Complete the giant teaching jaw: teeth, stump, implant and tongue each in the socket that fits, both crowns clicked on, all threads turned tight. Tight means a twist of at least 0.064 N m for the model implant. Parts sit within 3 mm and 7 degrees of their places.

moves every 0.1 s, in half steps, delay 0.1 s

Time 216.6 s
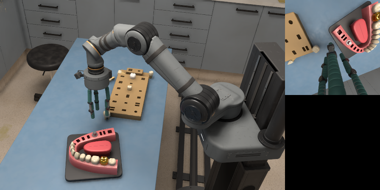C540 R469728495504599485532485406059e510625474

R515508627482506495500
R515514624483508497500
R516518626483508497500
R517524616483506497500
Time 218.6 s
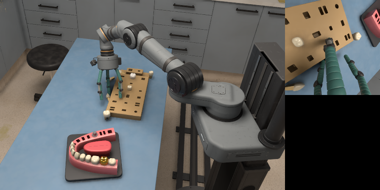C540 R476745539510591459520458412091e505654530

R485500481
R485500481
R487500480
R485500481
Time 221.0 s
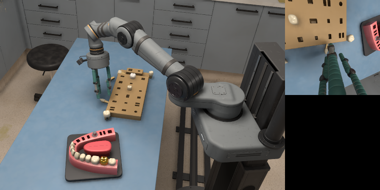C540 R467737534512596475556472422045e499645517

R484514516517446508500
R488518515515450504500
R490520514514456503500
R494520509513466501500
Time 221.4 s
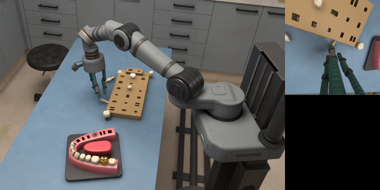C540 R464740537515598491583483447034e496645511

R498518504510474501500
R501510502504486499500
R500504500
hold
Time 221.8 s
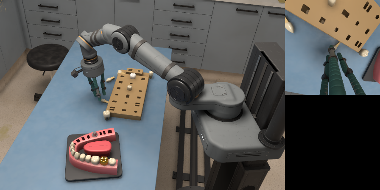C540 R463743538515599499591485460034e495645507

hold
R503520501
R506538501
R506534501500502500500
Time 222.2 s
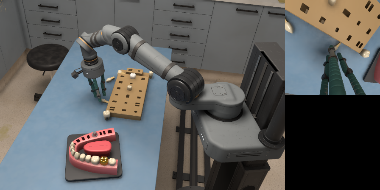C540 R464746538515599498590485460034e495646508

R503516501500502500485
R503504501
hold
hold
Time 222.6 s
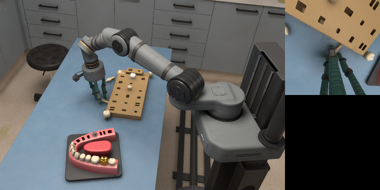C540 R464750538515599498590485459034e495649508

hold
hold
hold
hold
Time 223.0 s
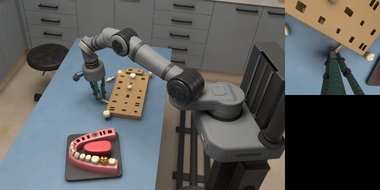C540 R464750538515599498590485459023e495649508

hold
R500490500
R499474498500498500500
R498448489497496502500
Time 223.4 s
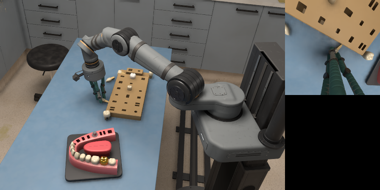C540 R464748538515599498590485459022e495649508

R496428476489490502500
R491422458477476506500
R488430443463462510500
R488442436456456513500
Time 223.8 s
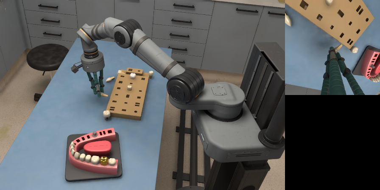C540 R463734532512599489595485473022e497639507

R486454432453454517500
R486462428455454523500
R486468428456456527500
R486474425457458529500
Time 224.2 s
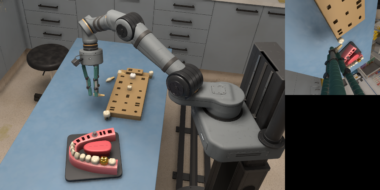C540 R460724517507592462599496509022e499635512

R485478426456460532500
R485484426458462535500e497522514
R486486428461466538500
R483488425460468541500
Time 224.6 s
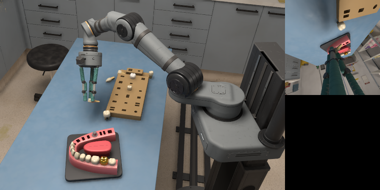C540 R457719502501578437590526535022e499636515

R485492426462468544500
R484496429463472546500
R483498427463476549500
R485502426464478550500
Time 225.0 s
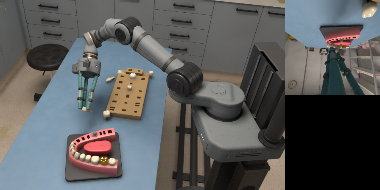C540 R453718486495557418567563540022e497642517

R486506428466482554500
R485510431467486555500
R486514432467488555500
R486520440471492550500
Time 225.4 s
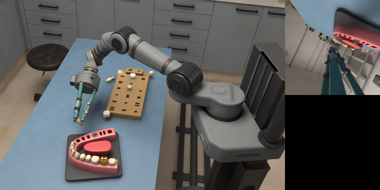C540 R450719470489531406531592526022e493652517

R488526450477496544500
R492532462486500529500
R495534474493500514500
R498522487497500507500
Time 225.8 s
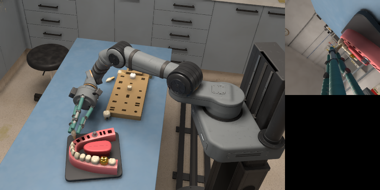C540 R448725460485513402504599512022e490667515

R499508496
hold
R500500500
hold
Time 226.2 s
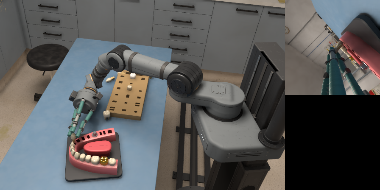C540 R448727459485512402502599511022e490671514

R500502500
R500508500
R502514499501500502500
R502516499
R500518500
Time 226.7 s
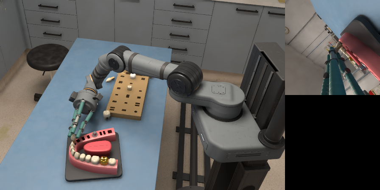C540 R448728459485512402501599512022e490672514

R500520500
R501520502
R501518502
R498512501503500501500
